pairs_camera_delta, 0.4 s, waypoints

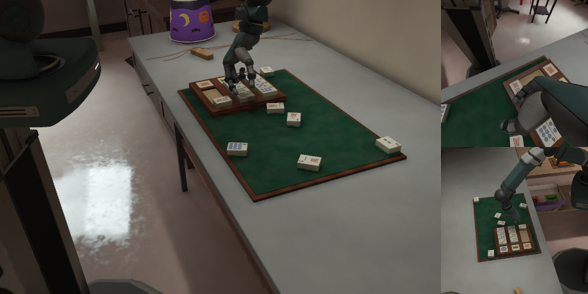R 58 -155 1093, 23 97 -9, -66 22 72, 27, tips 15 17 124, 15 76 125, 6 44 74. Base. Camera 1412, -6 -85 -53

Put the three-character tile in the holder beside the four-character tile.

position x=+39 y=+8 z=-18 rotation rx=+2.0 ry=+46.0 rz=+10.6 grip=-1 thumb thumb_x=+0 thumb_y=+1 thumb_z=+0 index index_x=+0 index_y=+0 index_z=+0 middle middle_x=+0 middle_y=+0 middle_z=+0 | base forward=+0 left=+0 turn_left=+0.0
